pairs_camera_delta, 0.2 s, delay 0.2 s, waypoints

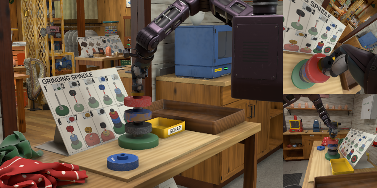R -14 -26 1541, 2 99 17, -30 -16 94, 22, tips 14 15 104, 13 63 105, 5 37 57, -8 33 52, -17 33 46. Base. Camera 1325, -2 -99 -17

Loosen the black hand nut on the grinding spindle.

position x=+0 y=+0 z=+1 rotation rx=-1.1 ry=-31.3 rz=-4.9 grip=-14 thumb thumb_x=+0 thumb_y=+18 thumb_z=-4 index index_x=+2 index_y=-18 index_z=-4 middle middle_x=+0 middle_y=+0 middle_z=-2 ring ring_x=+0 ring_y=+0 ring_z=-2 little little_x=+0 little_y=+0 little_z=-2 | base forward=+0 left=+0 turn_left=+0.0
